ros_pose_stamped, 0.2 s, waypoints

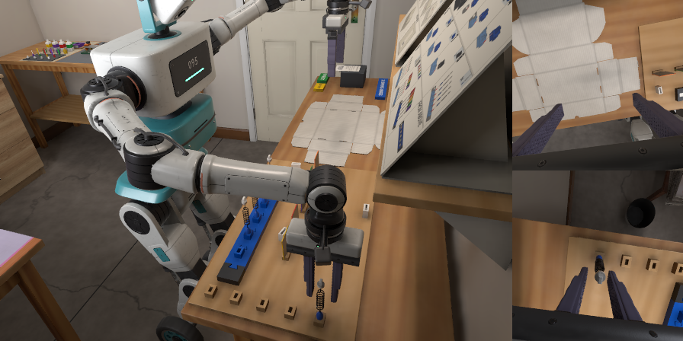R 598 -375 81, 0 1 -100, -100 -3 0, 37. L 466 362 284, 0 0 -100, 0 -100 0, 128. Base. Camera 692 -838 700, -35 75 -56, 93 37 -8
right_pose: {position: {x: 0.5975, y: -0.3745, z: 0.0809}, orientation: {x: -0.719, y: 0.695, z: 0.003, w: 0.001}}
right_gripper: {position: 0.0367}
left_pose: {position: {x: 0.4662, y: 0.3624, z: 0.2838}, orientation: {x: 1.000, y: 0.001, z: 0.000, w: 0.001}}
left_gripper: {position: 0.1280}
base: {forward: 0.0000, left: 0.0000, turn_left: 0.000}

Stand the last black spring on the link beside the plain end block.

right_pose: {position: {x: 0.5980, y: -0.3943, z: 0.0709}, orientation: {x: -0.719, y: 0.695, z: -0.001, w: 0.002}}
left_pose: {position: {x: 0.4662, y: 0.3621, z: 0.2839}, orientation: {x: 1.000, y: 0.001, z: 0.000, w: 0.001}}
